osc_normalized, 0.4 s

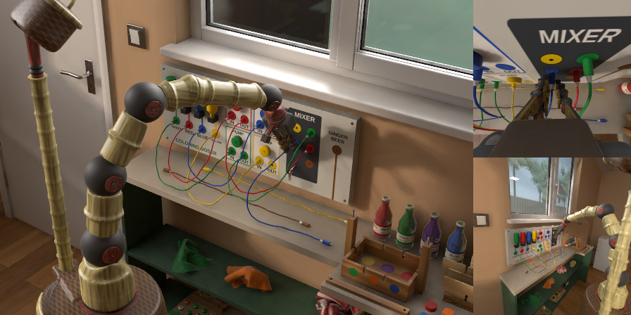R 733 56 232, 49 21 -85, 40 -92 1, 12. Base. Camera -513 -1530 1346, 47 73 -50, 84 -54 0

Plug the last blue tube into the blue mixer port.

[0.060, 0.027, -0.003, -0.055, -0.042, 0.008, 0.91, 0.000, 0.000, 0.000]
